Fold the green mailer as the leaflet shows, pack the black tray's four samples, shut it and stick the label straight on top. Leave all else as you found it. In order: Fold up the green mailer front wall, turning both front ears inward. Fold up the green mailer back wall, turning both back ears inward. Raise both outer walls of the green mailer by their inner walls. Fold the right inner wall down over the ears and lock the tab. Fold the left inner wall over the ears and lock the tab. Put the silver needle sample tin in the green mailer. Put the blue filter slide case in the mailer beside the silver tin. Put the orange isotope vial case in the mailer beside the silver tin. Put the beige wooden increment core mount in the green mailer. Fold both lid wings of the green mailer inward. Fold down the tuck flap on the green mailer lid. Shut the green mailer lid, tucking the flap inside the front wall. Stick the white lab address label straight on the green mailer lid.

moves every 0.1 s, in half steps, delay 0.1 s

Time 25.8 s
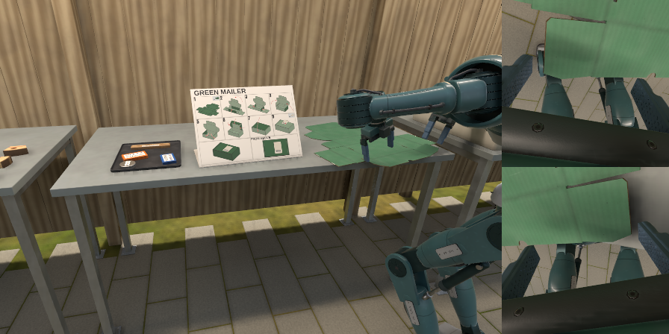C525 R689605551470594485584534544110e780547567 L620605517530594515584467543110e566546443

R507520512485498526500 L494518496514498472500
R507518510486500528500 L495518498516498471500
R501512502488500523500 L499512503512498477500
R492504497492500517500 L507506506509498485500
R484498494496500511485 L516500506506500489485
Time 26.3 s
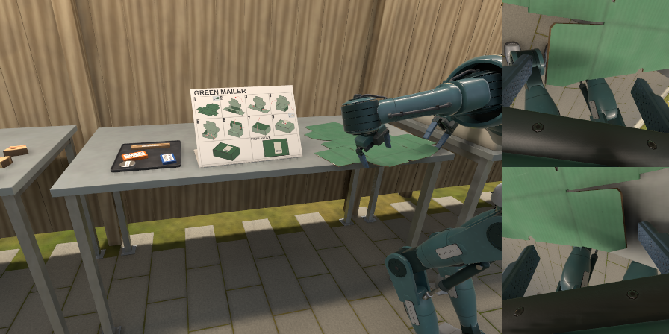C525 R689608553451583474573556539110e790548561 L620608517549583526574445539110e567547433

R483494490495500509500 L518492507505500491500
R483490490494500511476 L517490510505500491475
R487490495 L514492507503500492500
R491492495499500503481 L509494505501500497480e498494505
R494494496 L506494504
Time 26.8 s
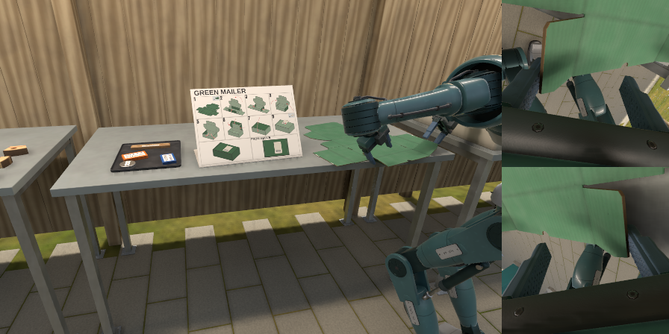C525 R685606551446579471570562537073e789548561 L623606519554579529570439537073e567548434

R497496497500500500483 L505494502500500500483
R497502497502500499500 L504502500501500502500
R498508496504502498483 L502508499502498504483
R501514497506504498500 L501514497501496506500
R504516498507504497482 L498518496501496508482
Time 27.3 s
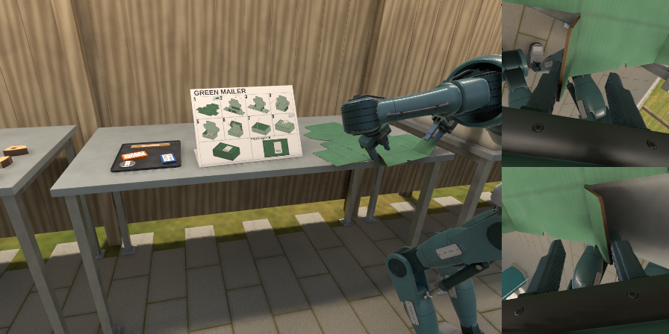C525 R685607550446580474571560537044e789549561 L624607519551580530571441538043e567548434

R506518498509504496500e501496502 L498518494501496508500
R504518498507504497465 L498516494501496508465
R502510499504502498500 L499510498
L500504500
hold
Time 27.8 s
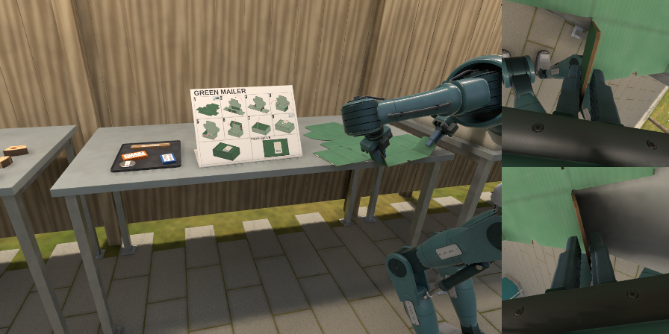C525 R686610550447582480573556539004e789549562 L624610518546583532573444539003e567548434

hold
R501502502
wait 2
R497494508484500487504 L496492506482500493504
R495486513464500477500 L492484512460500483500
R492484517455500472500 L489482516454500479500
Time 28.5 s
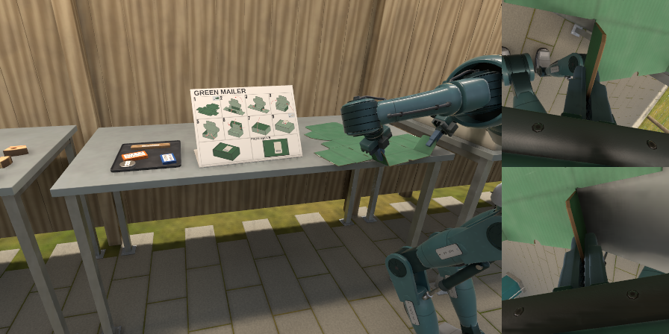C525 R685609551451583472576556534002e785549564 L623609519550583524571445544002e567549440

R492486517455500472500 L489482516454500479500
R493488518455502472500 L488484518453498477500
R492490521453502472500 L487486521453496477500e508506573
R491492524454504474500 L485488522453494477500e511506571
R491496524457510475500 L485492522456490480500
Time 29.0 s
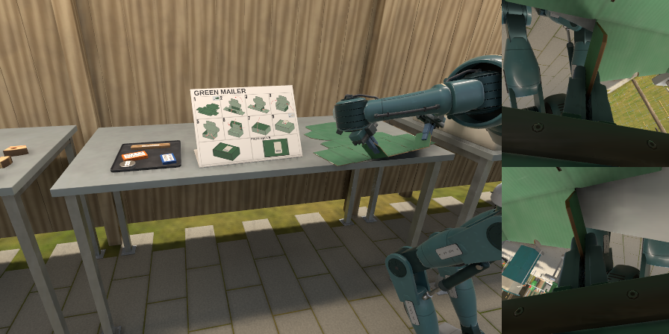C525 R683604556469572438588546510003e771552571 L621604524568572490558454567003e569551459

R493500525464522477500 L483500521462476484500
R495506528471534478504 L479504522467464488504
R497510528475542478504e506498499 L477508518471458493504
R499512527479544476504e517496495 L480512515471456498504
R502514521487546475504e534496488 L483514507473452503504
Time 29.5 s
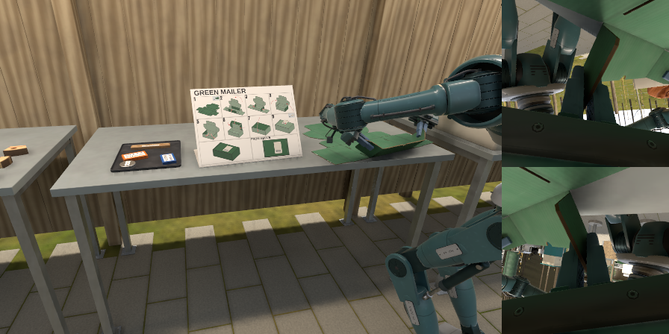C525 R681603562461555426592530474007e769555571 L617603529583555490531471590007e570555461

R507514512493550475504e547488484 L485516500477448508504
R511516510496552476504e553482481 L487516495479448511504
R511516510495552474504e552480480 L485516496477448512504
R514516511495552474504e547474482 L484516494475448513504
R516516511494552472504e540474482 L483518492472448512504
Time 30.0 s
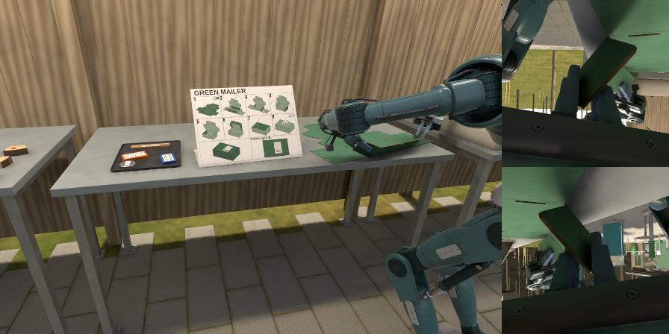C525 R681605564440556442575513435015e781551566 L615604530581556517488488599015e568552447

R515514509489544464500 L485518491464456513500
R511512506482534458504 L487516490455466513504
R504508505477526458504 L492512497451474508504
R501506506475520458504 L493510499450480504504
R497506508472514460504 L494508502450486500504e501488556
